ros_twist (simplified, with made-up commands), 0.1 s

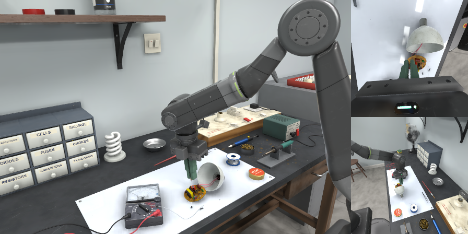R 224 -442 57, -8 7 -99, -26 96 9, 4. Camera 663 102 500, -54 -77 -33, -81 58 -3

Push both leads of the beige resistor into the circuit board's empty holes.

twist: {linear: {x: -0.009, y: 0.005, z: -0.031}, angular: {x: 0.00, y: 0.00, z: 0.00}}
gripper: {position: 0.000}
